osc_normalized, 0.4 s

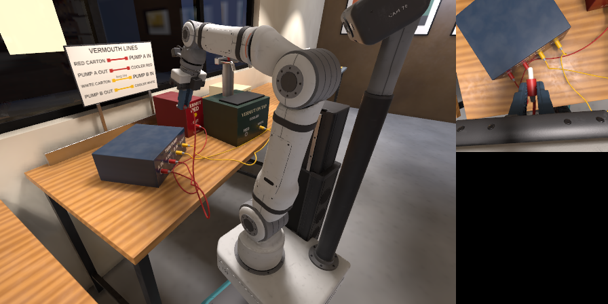R 79 -372 279, 13 -30 -94, -98 -17 -8, 14. Base. Camera 443 286 507, -57 -66 -49, -76 65 0

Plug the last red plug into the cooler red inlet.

[-0.550, -0.103, -0.196, -0.088, 0.037, -0.014, 1.00, 0.000, 0.000, 0.000]
